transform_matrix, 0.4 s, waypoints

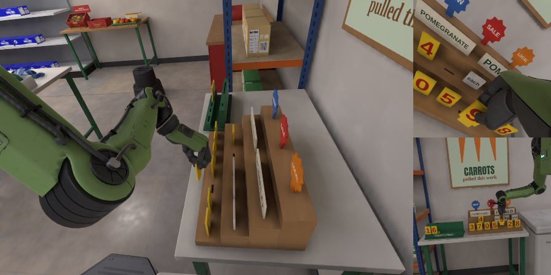R 281 -451 936, -10 -1 -99, -7 -100 2, 0, tips 15 39 124, 23 55 125, 6 54 125, -10 41 57. Base. Camera -142 -581 1387, 76 17 -63, 14 -99 -10
matrix: 0.992 -0.070 -0.102 0.281 -0.072 -0.997 -0.012 -0.451 -0.101 0.020 -0.995 0.936; gripper: 0.000; thumb: 0.015 0.039 0.124; index: 0.023 0.055 0.125; middle: 0.006 0.054 0.125; ring: -0.010 0.041 0.057
base: 0.000 0.000 0.000

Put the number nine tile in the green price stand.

matrix: 0.992 -0.070 -0.102 0.280 -0.072 -0.997 -0.014 -0.450 -0.101 0.021 -0.995 0.936; thumb: 0.016 0.051 0.119; index: 0.023 0.049 0.123; middle: 0.006 0.049 0.123; ring: -0.010 0.042 0.056
base: 0.015 0.000 0.006
